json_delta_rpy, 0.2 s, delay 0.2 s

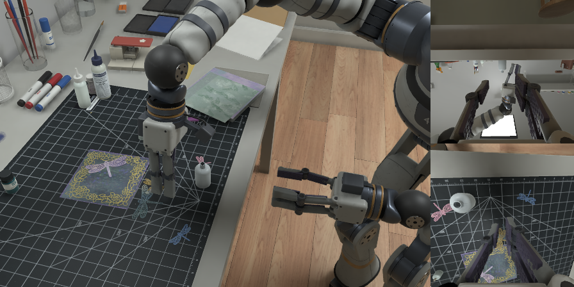R 607 -207 51, 16 10 -98, 80 57 19, 13. L 426 -78 41, 63 -78 0, 78 63 0, 52. Camera 856 292 648, -44 -60 -67, -81 59 0

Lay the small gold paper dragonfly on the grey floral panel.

{"right": {"position": {"x": 15.7, "y": -16.0, "z": 0.9}, "rotation": {"roll": 2.1, "pitch": -2.0, "yaw": -6.7}, "grip": 0.10}}
